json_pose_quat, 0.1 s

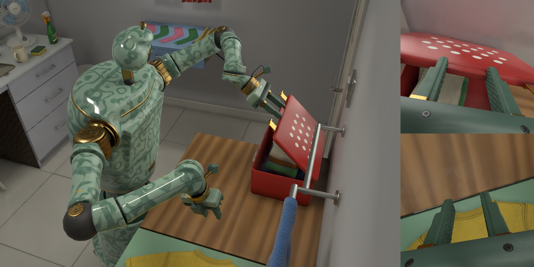R 509 -265 152, 21 25 -95, 98 -7 20, 34. L 634 132 301, 81 -2 -58, -2 -100 0, 50. Base. Camera 752 -948 1026, -29 74 -61, 94 34 -4
{"right": {"position": [0.509, -0.265, 0.152], "rotation": [0.019, -0.713, -0.682, -0.164], "gripper": 0.034}, "left": {"position": [0.634, 0.132, 0.301], "rotation": [0.004, 0.889, -0.011, 0.458], "gripper": 0.050}, "base": [0.000, 0.000, 0.000]}

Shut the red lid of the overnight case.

{"left": {"position": [0.616, 0.133, 0.283], "rotation": [0.004, 0.893, -0.012, 0.449], "gripper": 0.044}}
